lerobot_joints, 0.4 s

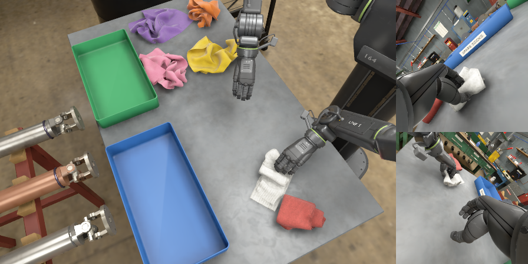R joints 107 102 -120 136 79 -46 -2, 357 -300 923, 0 0 -100, 79 62 0, 40, tips 13 13 104, 17 66 105, 4 66 106, -10 66 102, -23 68 92. L joints 96 -6 -136 112 22 -81 138, 450 -69 841, 37 -6 -93, -91 16 -38, 16, tips 13 -27 105, 17 -55 106, 4 -56 105, -11 -48 104, -24 -46 92. Torso joints 707. Base. Camera 853 2 1679, -32 -36 -88, -70 71 -3
{"right_j1.pos": 106.5, "right_j2.pos": 101.6, "right_j3.pos": -120.2, "right_j4.pos": 136.3, "right_j5.pos": 78.9, "right_j6.pos": -45.7, "right_j7.pos": -2.3, "right_grip.pos": 50, "right_thumb_x.pos": 12.8, "right_thumb_y.pos": 13.1, "right_thumb_z.pos": 104.5, "right_index_x.pos": 17.4, "right_index_y.pos": 65.7, "right_index_z.pos": 105.2, "right_middle_x.pos": 3.7, "right_middle_y.pos": 65.7, "right_middle_z.pos": 105.6, "right_ring_x.pos": -10.2, "right_ring_y.pos": 66.2, "right_ring_z.pos": 102.0, "right_little_x.pos": -23.5, "right_little_y.pos": 67.6, "right_little_z.pos": 91.8, "left_j1.pos": 96.2, "left_j2.pos": -5.6, "left_j3.pos": -135.6, "left_j4.pos": 111.5, "left_j5.pos": 22.1, "left_j6.pos": -81.2, "left_j7.pos": 137.7, "left_grip.pos": 20, "left_thumb_x.pos": 12.9, "left_thumb_y.pos": -26.5, "left_thumb_z.pos": 105.5, "left_index_x.pos": 17.4, "left_index_y.pos": -54.9, "left_index_z.pos": 106.4, "left_middle_x.pos": 3.7, "left_middle_y.pos": -56.0, "left_middle_z.pos": 105.4, "left_ring_x.pos": -11.4, "left_ring_y.pos": -47.9, "left_ring_z.pos": 103.5, "left_little_x.pos": -23.7, "left_little_y.pos": -45.9, "left_little_z.pos": 91.7, "t1.pos": 707.4, "forward.pos": 0.0, "left.pos": 0.0, "turn_left.pos": 0.0}

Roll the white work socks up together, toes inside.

{"right_j1.pos": 106.5, "right_j2.pos": 101.4, "right_j3.pos": -120.3, "right_j4.pos": 136.1, "right_j5.pos": 79.0, "right_j6.pos": -45.6, "right_j7.pos": -2.3, "right_grip.pos": 50, "right_thumb_x.pos": 12.8, "right_thumb_y.pos": 13.1, "right_thumb_z.pos": 104.5, "right_index_x.pos": 17.4, "right_index_y.pos": 65.7, "right_index_z.pos": 105.2, "right_middle_x.pos": 3.7, "right_middle_y.pos": 65.7, "right_middle_z.pos": 105.6, "right_ring_x.pos": -10.2, "right_ring_y.pos": 66.2, "right_ring_z.pos": 102.0, "right_little_x.pos": -23.5, "right_little_y.pos": 67.6, "right_little_z.pos": 91.8, "left_j1.pos": 95.1, "left_j2.pos": -5.4, "left_j3.pos": -135.7, "left_j4.pos": 110.5, "left_j5.pos": 21.5, "left_j6.pos": -80.6, "left_j7.pos": 137.2, "left_grip.pos": 0, "left_thumb_x.pos": 13.5, "left_thumb_y.pos": -41.8, "left_thumb_z.pos": 100.7, "left_index_x.pos": 17.5, "left_index_y.pos": -44.3, "left_index_z.pos": 103.4, "left_middle_x.pos": 3.6, "left_middle_y.pos": -52.1, "left_middle_z.pos": 104.0, "left_ring_x.pos": -10.5, "left_ring_y.pos": -46.5, "left_ring_z.pos": 102.0, "left_little_x.pos": -22.7, "left_little_y.pos": -49.1, "left_little_z.pos": 91.7, "t1.pos": 707.7, "forward.pos": 0.0, "left.pos": 0.0, "turn_left.pos": 0.0}
